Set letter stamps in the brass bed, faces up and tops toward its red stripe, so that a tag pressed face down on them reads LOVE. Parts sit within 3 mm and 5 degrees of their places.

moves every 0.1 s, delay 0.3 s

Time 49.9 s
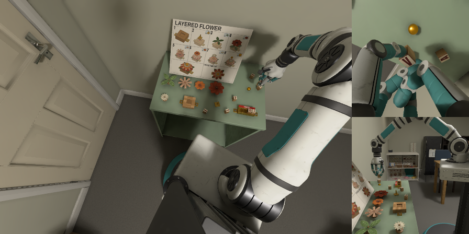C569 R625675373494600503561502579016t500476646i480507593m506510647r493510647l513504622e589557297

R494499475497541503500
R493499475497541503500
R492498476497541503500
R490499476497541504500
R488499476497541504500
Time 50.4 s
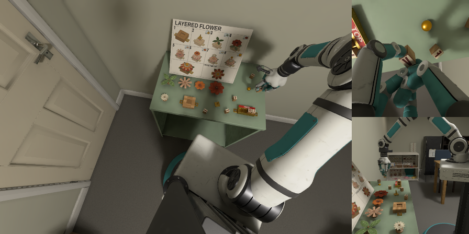C569 R623675360491600504599508514016t500476646i480507593m506510647r493510647l513504622e587550290

R487499477496541503500
R486499477496541503500
R485499477496541504500
R484499477496541504500
R482499477495541504500
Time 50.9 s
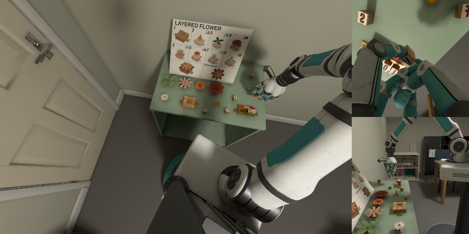C569 R617675348489599505579512440016t500476646i480507593m506510647r493510647l513504622e585543282

R481499478495541504500
R481500480496538504500
R482502482496533503500
R486508486497525503500
R491512491498516502500
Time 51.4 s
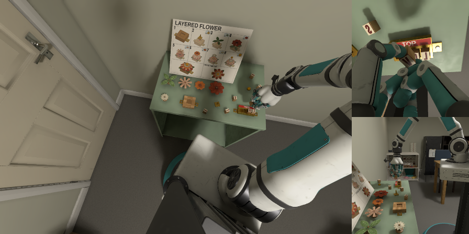C569 R607675337487599507515509401016t500476646i480507593m506510647r493510647l513504622e580537275

R496509494499508501500
R499503498
hold
hold
R500505498
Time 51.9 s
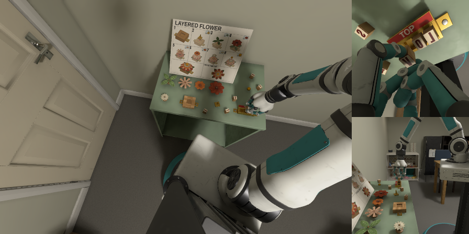C569 R602679332486599508481505402016t500476646i480507593m506510647r493510647l513504622e578536273

R500511498501499499500
R500511498
R500507499
R500505499
R500503498
R501501497
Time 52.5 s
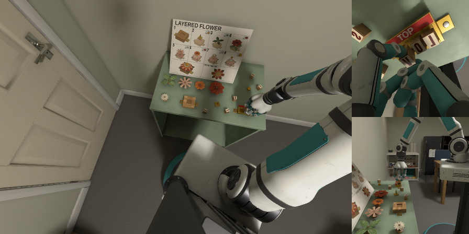C569 R602683331487599508482506402016t500476646i480507593m506510647r493510647l513504622e580538276

R502501497
R500501498497500497500
R498502501493500495500
R497503502491500494500
R498504502492500494500
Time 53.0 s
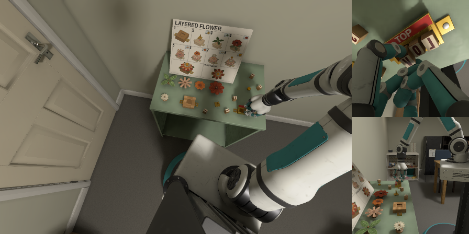C569 R602685331487599508482506402016t500476646i480507593m507510647r493510647l513504622e581539277

R499505501493500495500
R499504500495500496500
R499502500
R500500499499500499500
hold
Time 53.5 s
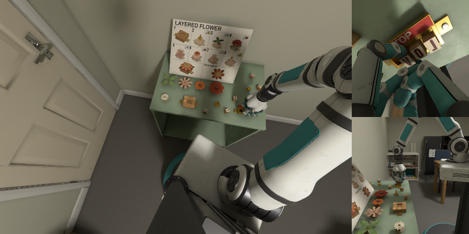C569 R602687332497600495482494402016t500476646i480507593m506510647r493509647l513504622e578541282

hold
Rt500492500m503504500r497504500
hold
Rt500492499
Rt500492499m502503500r498503500
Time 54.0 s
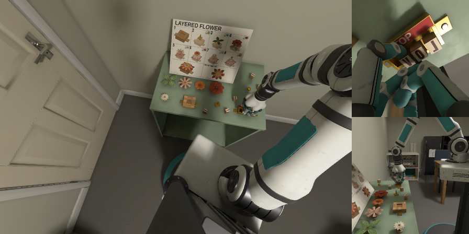C569 R601687332499600492481492402016t500476646i480507593m506510647r493510647l513504622e578541283

Rt500492499m501501500r499501500
Rt500499500
Rt500504500
Rt500507501
Rt500504501r500501500
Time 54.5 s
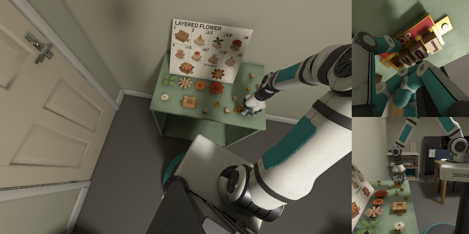C569 R601688332499600492481492402031t500463645i480507593m510514647r490514647l513504622e578542284

Rt500500502m501501500r499501500
Rt500498502
Rt500497502
R500498499t500495502
R500490499t500494502
R498481499500499501500t500496500
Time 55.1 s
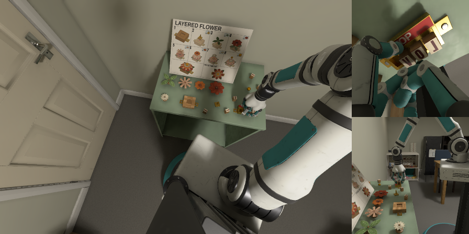C569 R601687332499600492481492402028t500469647i480507593m510514647r490515647l513504622e578541283

R491477498501495501500t500501499
R482480498501489501500t500503499
R468488499501480501500t500503499
R455496499502473501500
R446499499502468502500
